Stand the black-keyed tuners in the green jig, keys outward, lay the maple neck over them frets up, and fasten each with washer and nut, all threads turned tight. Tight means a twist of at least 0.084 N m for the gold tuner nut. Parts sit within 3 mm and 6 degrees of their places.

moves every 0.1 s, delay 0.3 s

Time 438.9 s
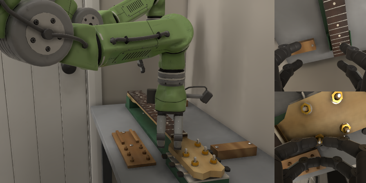C514 R518577426499600500487500401007t519488631i518511631m482506630r482494630e459509376 L514552541500600500400500503066t519541646i518459646m482459646r482541646e459511491

R500500499500506500500
hold
hold
Rt500513491i500480486m500483488r500517488
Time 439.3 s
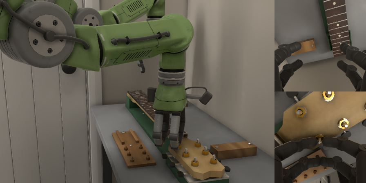C514 R518577427499600500471500404007t519488631i518511631m482506630r482494630e460510376 L514552541500600500400500503066t519541646i518459646m482459646r482541646e459511491

Rt500505497i500492496m500494496r500506496
Rt500499500i500501500m500500501r500500501
Rt500498500m500501500r500499500
Rt500498500i500503500m500502500r500498500
Rt500497500i500504500m500502499r500498499
R499500499t500495500i500504500m500506500r500494500
Rt500497499m500506500r500494500
Rt500500499i500501500m500506501r500494501
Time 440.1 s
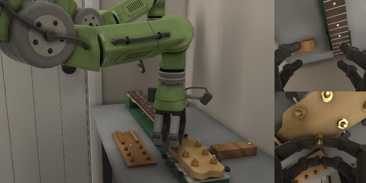C514 R518577427499600500470499405009t519487631i518512631m482507630r482493630e460510376 L514552541500600500400500503066t519541646i518459646m482459646r482541646e459511491

Ri500500499
R499499499501499500500t500502500i500499499
R499498498501494500500
R499498497500487500500
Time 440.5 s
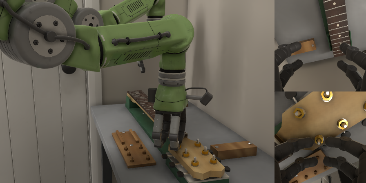C514 R518577427499600500470499405017t519483631i518516631m482512630r482488630e460510376 L514552541500600500400500503066t519541646i518459646m482459646r482541646e459511491

R499498495500476499500
R499498493500465499500
R500499493500459500500
R501499493500457500500e501491500
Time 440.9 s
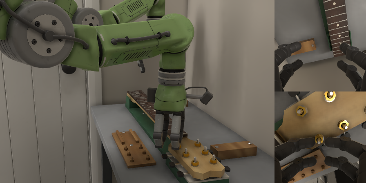C514 R518577426499600500480500402014t519485630i518515631m482515631r482485631e459509376 L514552541500600500400500503066t519541646i518459646m482459646r482541646e459511491

R502500493500461500500
R502501494500469500500
R501501496500479500500
R500502498500487500500
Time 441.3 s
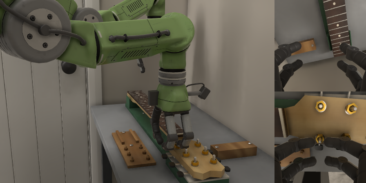C514 R518577424500600500538500407013t519485630i518514630m482515631r482485631e459507375 L514552541500600500400500503066t519541646i518459646m482459646r482541646e459511491

R499501499500494500500
R499500499
hold
hold
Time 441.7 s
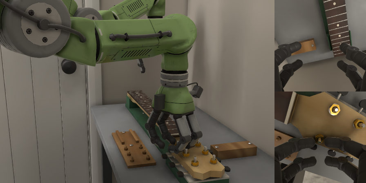C514 R519577422500600500567500426013t519485630i518514630m482515631r482485631e459505375 L514552541500600500400500503066t519541646i518459646m482459646r482541646e459511491

Rt500503500i500498500m500497500r500503500
Rt500505500i500495500m500495500r500505500
Rt500505500m500495500r500505500
Rt500504500i500495500m500495500r500505500
Rt500499500i500500499m500495500r500505500
Rm500495500r500505500
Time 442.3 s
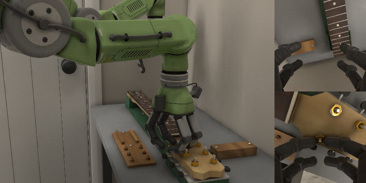C514 R519577422500600499568500427009t519487630i518513630m482513631r482487631e459505375 L514552541500600500400500503066t519541646i518459646m482459646r482541646e459511491

Rt500503498i500494497m500496498r500504498
Rt500504498i500493497m500496497r500504497
Rt500505498
R499500499500502500500i500492497m500496497r500504497
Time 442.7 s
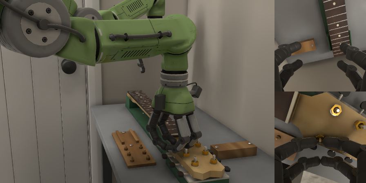C514 R519577422500600500568500427008t519488631i518512631m482507631r482493631e459505375 L514552541500600500400500503066t519541646i518459646m482459646r482541646e459511491

R499500500500505500500t500505497i500491496m500495497r500505497
R498500500500508500500t500506497
R498500500500510500500i500490494m500494496r500506496
R498500500500510500500t500507496i500489494m500493496r500507496
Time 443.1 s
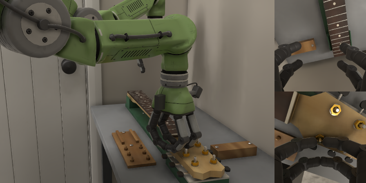C514 R519577422500600500566500425007t519488631i518511631m482506630r482494630e459505375 L514552541500600500400500503066t519541646i518459646m482459646r482541646e459511491

R499500500500510500500
R499500500500510500500t500508495i500487493m500492495r500508495
R499500500500509500500
R499500500500509500500t500509495i500486492m500490494r500510494
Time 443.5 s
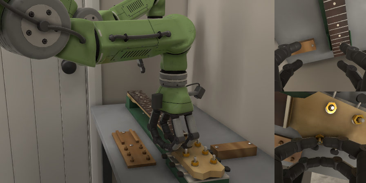C514 R518577423500600500555500416007t519488631i518511631m482506629r482494629e459506375 L514552541500600500400500503066t519541646i518459646m482459646r482541646e459511491

R499500500500509500500t500510494i500485491m500489493r500511493
R499500500500508500500
R499500500500508500500t500511493i500484489m500488492r500512492
R499500500501508500500
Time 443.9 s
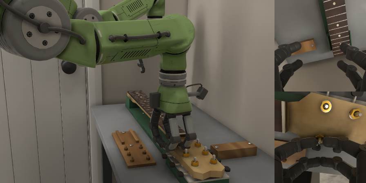C514 R518577423500600499542500409007t519488631i518511631m482506629r482494629e459507375 L514552541500600500400500503066t519541646i518459646m482459646r482541646e459511491

R499500500501508500500t500512492i500482488m500487491r500514491
R499500500500507500500
R499500500500507500500t500513492i500481487m500485490r500515490
R499500500500507500500
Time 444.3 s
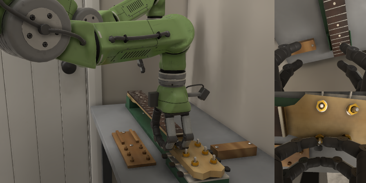C514 R518577424500600500531500405007t519488631i518511631m482506629r482494629e459507375 L514552541500600500400500503066t519541646i518459646m482459646r482541646e459511491

R500500500500507500500t500514491i500479486m500484489r500516489
R500500499500506500500i500478485m500483488r500517488
R499500499500506500500
R500500499500506500500t500515490i500477484m500482487r500518487
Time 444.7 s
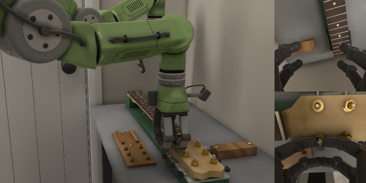C514 R518577424500600500520500402007t519488631i518511631m482506629r482494629e459508375 L514552541500600500400500503066t519541646i518459646m482459646r482541646e459511491

R500500500500506500500t500516489i500477482m500481486r500519486
R500500499500506500500
R500500499500505500500t500517488i500475481m500480485r500520485
R500500499500503500500
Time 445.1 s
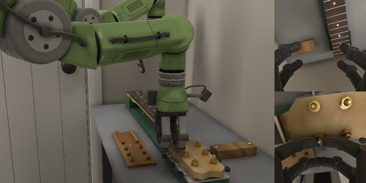C514 R518577425499600500511500401007t519488631i518511631m482506629r482494629e459508375 L514552541500600500400500503066t519541646i518459646m482459646r482541646e459511491

Ri500474480m500479484r500521484
hold
hold
R500500499500502500500
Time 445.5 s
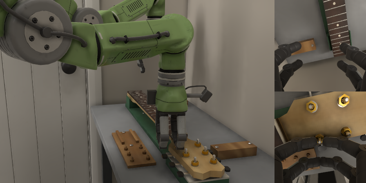C514 R518577425499600500505500400007t519488631i518511631m482506629r482494629e459508376 L514552541500600500400500503066t519541646i518459646m482459646r482541646e459511491

R500500499500503500500
R500500499500504500500
R500500499500506500500
R500500499500506500500
R500500499500506500500
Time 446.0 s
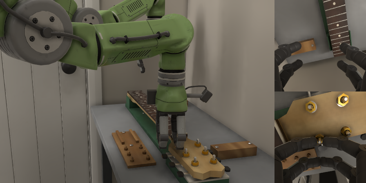C514 R518577425499600500503500400007t519488631i518511631m482506629r482494629e459508376 L514552541500600500400500503066t519541646i518459646m482459646r482541646e459511491

R500500499500506500500
R500500499500506500500
R500500499500506499500
R500500499500505499500
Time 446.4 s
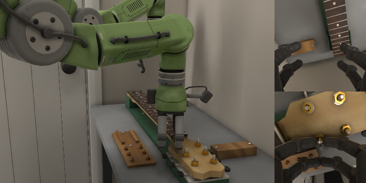C514 R518577426499600500494500400007t519488631i518511631m482506629r482494629e459509376 L514552541500600500400500503066t519541646i518459646m482459646r482541646e459511491

R500500499500503500500
hold
R500500498
hold
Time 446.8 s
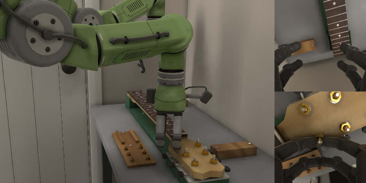C514 R518577426500600500486500401007t519488631i518511631m482506629r482494629e459509376 L514552541500600500400500503066t519541646i518459646m482459646r482541646e459511491

R500500498500501500500
R500500498500503500500
R500500499500506500500
R500500499500509500500
R500500500500511500500
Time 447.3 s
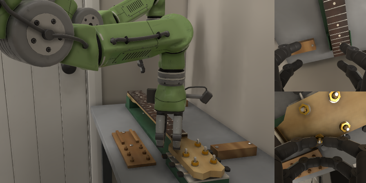C514 R518577426499600500484500401007t519488631i518511631m482506629r482494629e459509376 L514552541500600500400500503066t519541646i518459646m482459646r482541646e459511491

R500500499500508500500
hold
hold
Rt500513491i500479485m500484489r500516489
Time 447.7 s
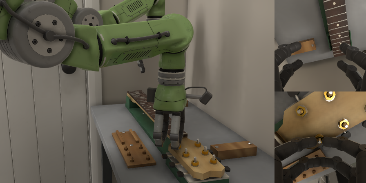C514 R518577427499600500472500404007t519488631i518511631m482505629r482495629e460510376 L514552541500600500400500503066t519541646i518459646m482459646r482541646e459511491

Rt500505498i500492496m500494497r500506497
Rt500499500i500501500m500500501r500500501
Rt500498500m500501500r500499500
R500501498t500498500i500503500m500502499r500499499
Rt500497500i500504500m500502499r500498499
Rt500495500i500504500m500503499r500496499
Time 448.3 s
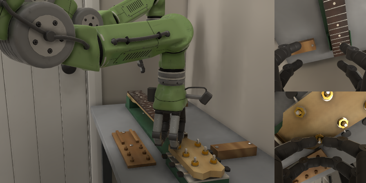C514 R518577427499600500470500405007t519488632i518511632m482506629r482494630e460510376 L514552541500600500400500503066t519541646i518459646m482459646r482541646e459511491

Rr500497500
Rt500499500m500505501r500495501
Rt500502499i500500499m500505501r500496501
R499499499501499500500m500504501r500496501
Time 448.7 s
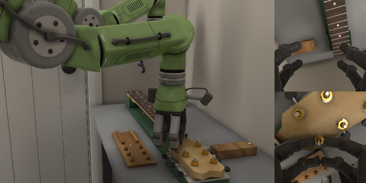C514 R518578426499600500470500405014t519484631i518514631m482508629r482492629e460510376 L514552541500600500400500503066t519541646i518459646m482459646r482541646e459511491

R499498498501494500500m500503501
R499497497500487500500t500501500
R499498495500475500500
R499498494500465499500
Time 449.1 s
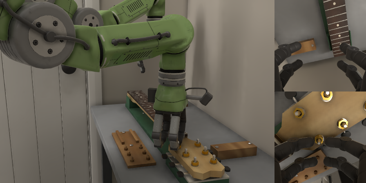C514 R518577427499600500470500405015t519484631i518515631m482513630r482487630e460510376 L514552541500600500400500503066t519541646i518459646m482459646r482541646e459511491

R500499493500459499500e498492498
R501499493500458500500e500491499
R501500493500462500500
R502501494500469500500
